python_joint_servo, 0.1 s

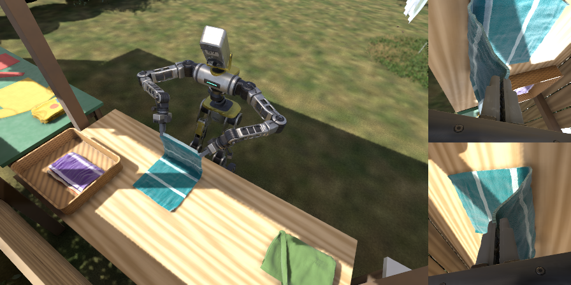R joints 85 38 -79 106 68 -75 -23, 517 -87 1003, 46 23 -86, -88 2 -47, 3. L joints 82 61 -79 100 103 -54 -67, 526 195 1006, 37 -57 -73, 89 -2 46, 3. Torso joints 403. Base. Camera 1137 570 1936, -59 -30 -75, -51 86 6
right.servo_j([1.489, 0.667, -1.386, 1.858, 1.188, -1.312, -0.400])
right.gripper.move(0.003)
left.servo_j([1.429, 1.070, -1.380, 1.737, 1.798, -0.944, -1.168])
left.gripper.move(0.003)
torso.move(0.403)
base.move(0.000, 0.000, 0.000)

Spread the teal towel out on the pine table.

right.servo_j([1.454, 0.680, -1.391, 1.886, 1.226, -1.324, -0.381])
right.gripper.move(0.004)
left.servo_j([1.397, 1.093, -1.389, 1.768, 1.822, -0.965, -1.157])
left.gripper.move(0.004)
